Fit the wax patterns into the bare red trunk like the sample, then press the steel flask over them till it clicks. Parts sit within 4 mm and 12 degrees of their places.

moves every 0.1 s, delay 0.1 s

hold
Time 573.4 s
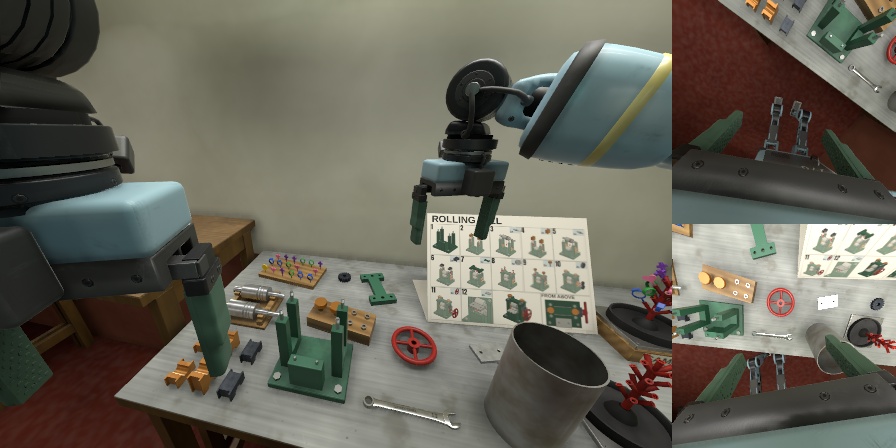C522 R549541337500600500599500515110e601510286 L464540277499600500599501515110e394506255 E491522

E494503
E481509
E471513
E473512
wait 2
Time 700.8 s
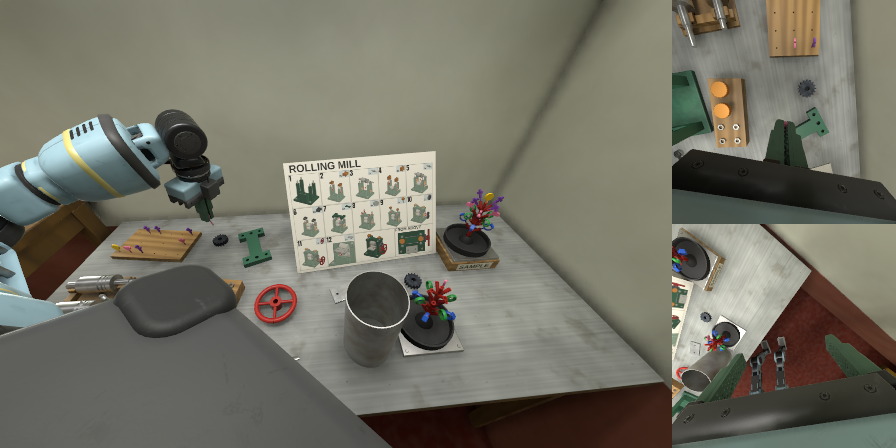C541 R617536279500600500581500441110e619516210 L425591358484598506535500594003e376546307 E536541

L569499478496507493500
L569499478496507493500
L568499478497506493500
L567499478496506493500e535485530
L567498477496506493500e540484530
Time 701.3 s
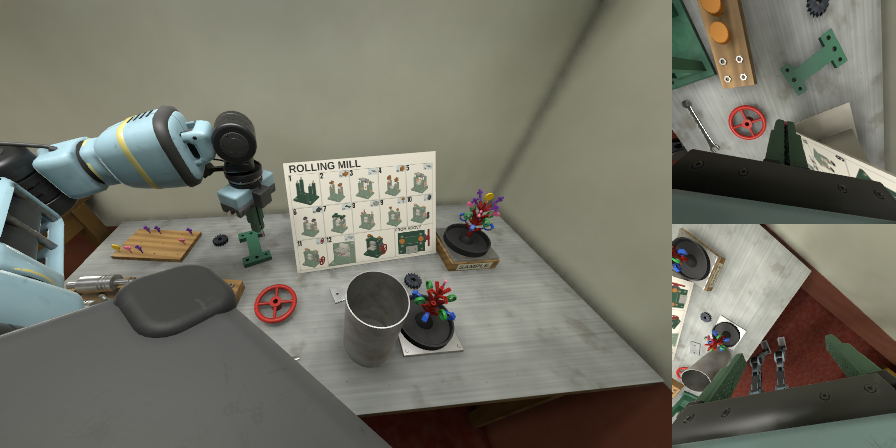C541 R617536279500600500581500441110e619516210 L461590347496600502546500589003e392540323 E536541

L568498478496506493500e544484528
L567499478496506493500e548487525
L567497478496506493500e550488522
L567498477496506493500e553491518
L567498478495506494500
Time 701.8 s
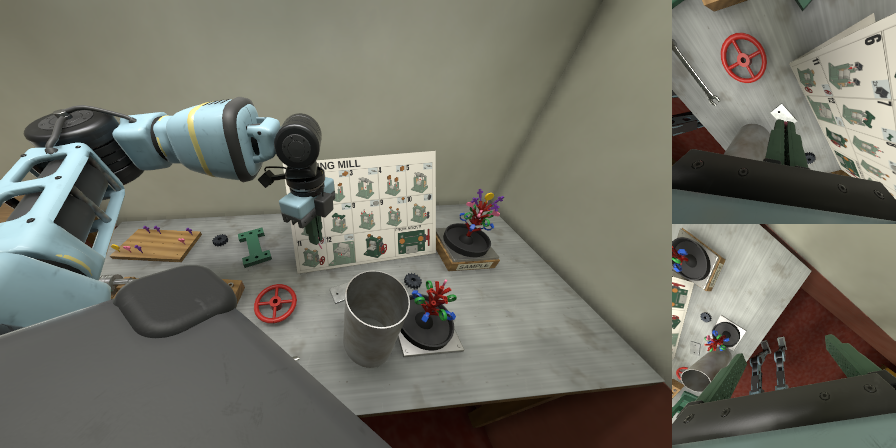C541 R616536279500600500581500441110e619516210 L493589337507600495554500584003e412533334 E536541

L567498478495506494500
L566499478496506494500
L562501478496505494500e553500504
L556505478496504495500e548503501
L544512480498503496500e540506499
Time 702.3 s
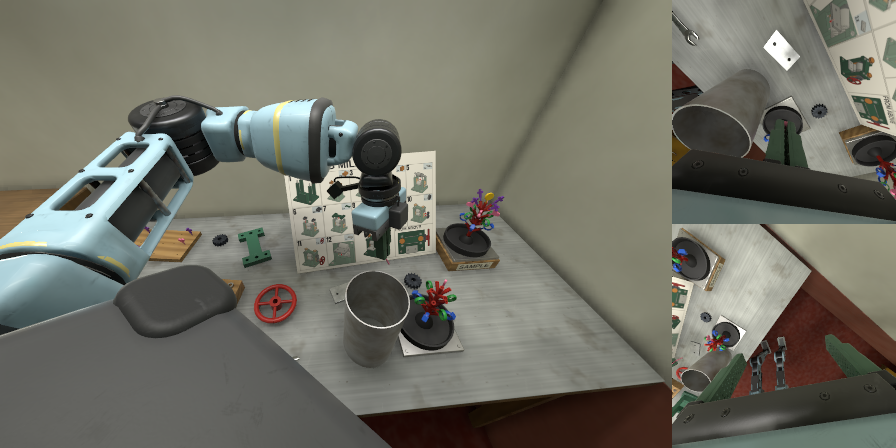C541 R616536279500600500581500441110e619516210 L528588325516598486563500577003e442532340 E536541

L532518483499502498500e531507498
L519516489
L509512493
L504506497
L501502499500500499500
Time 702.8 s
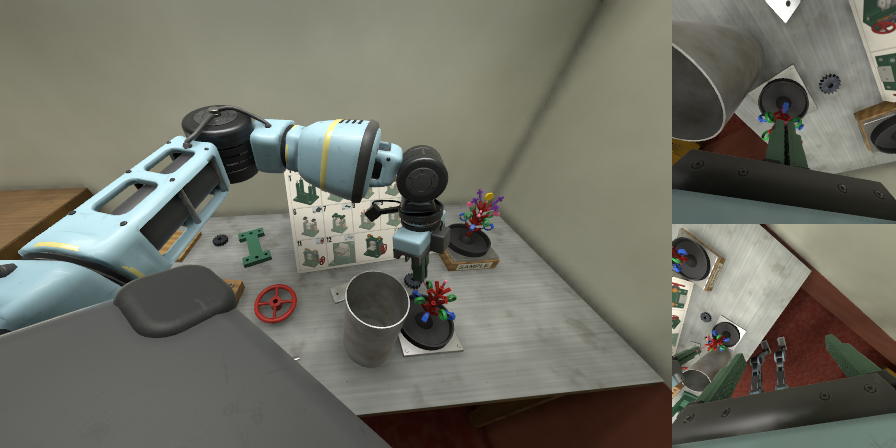C541 R616536279500600500581500441110e619516210 L543595318519597484566500575003e457535339 E536541

hold
hold
hold
L500502500500500501500
L501503500
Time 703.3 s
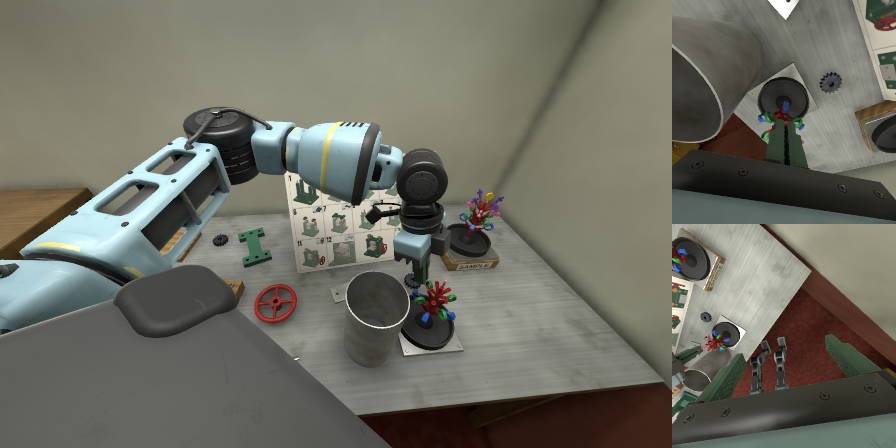C541 R616536279500600500581500441110e619516210 L543596317519597484566500575003e457535339 E536541

L501503499
L502503499
L502503498
hold
L501502499
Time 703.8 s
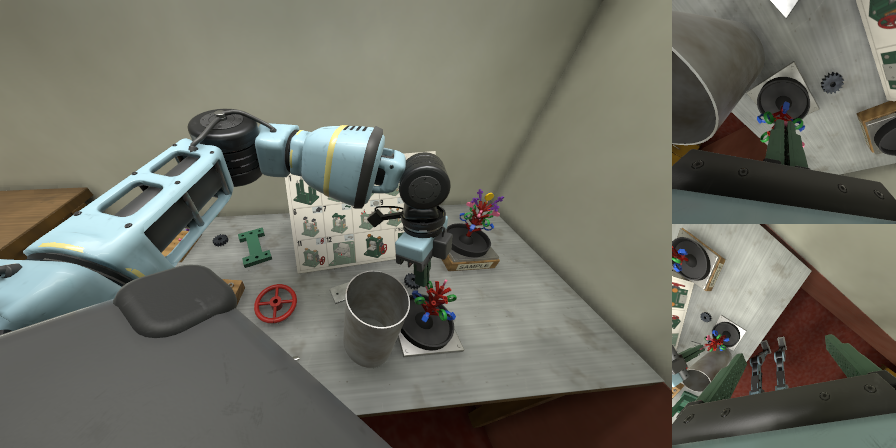C541 R617536279500600500581500441110e619516210 L544598317519597484566500575003e458536339 E536541

L501502499
L502503499
L502503498
L503504498
L503504498
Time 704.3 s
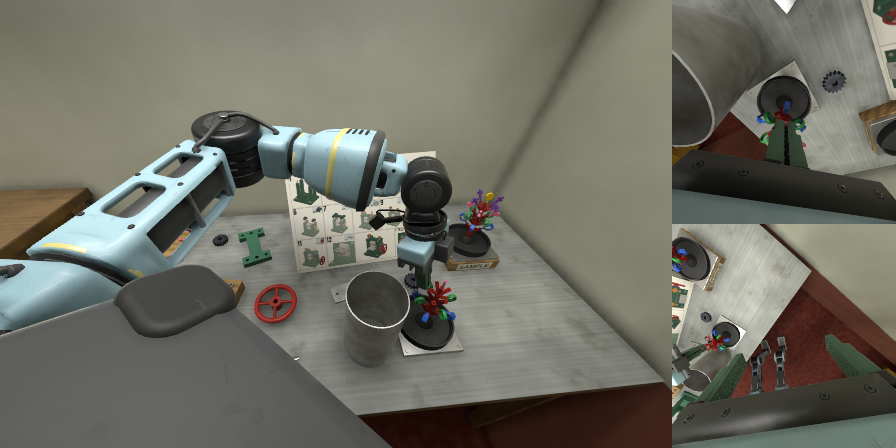C541 R616536279500600500581500441110e619516210 L545599316519597484566500575003e459536339 E536541

hold
hold
L500501500500500500521
hold
hold
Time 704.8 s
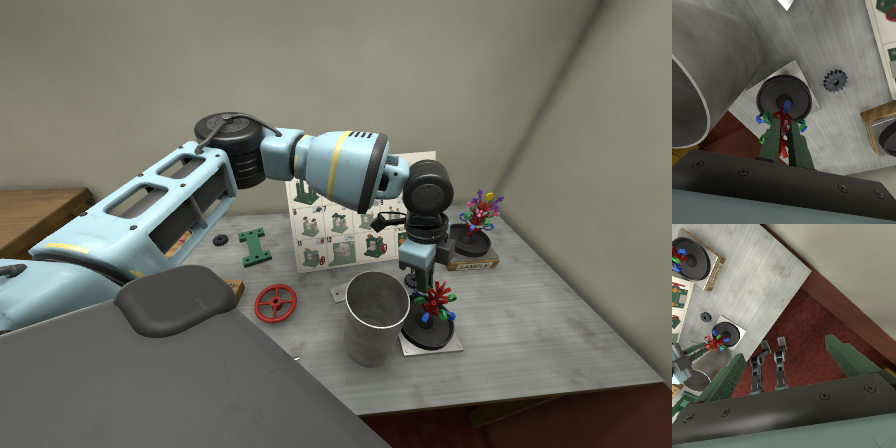C541 R616536279500600500581500441110e619516210 L545600316519597484566500575024e460537339 E536541

hold
L499499500
L497494503
L493488506
L486481511
L477477516501499501500
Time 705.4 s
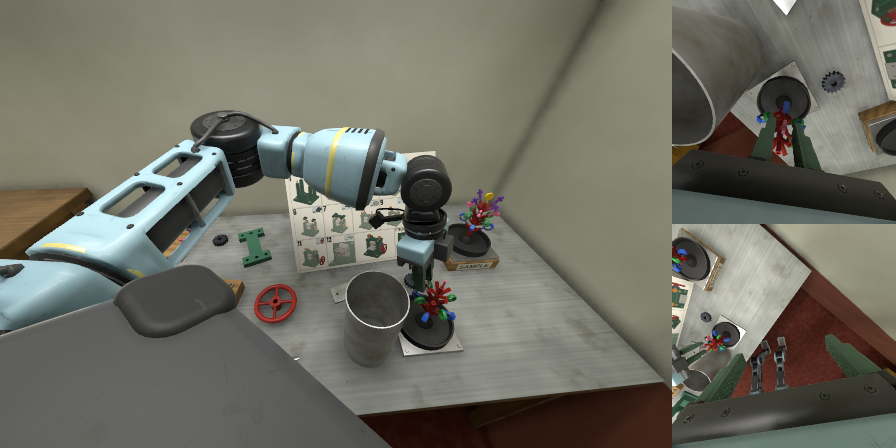C541 R616536279500600500581500441110e619516210 L544597317519597484566500575024e458536339 E536541

L462482520502498502500
L449491523503496504500e453490501
L440499524504494506500
L437501524504494506493
L435503524504494506500
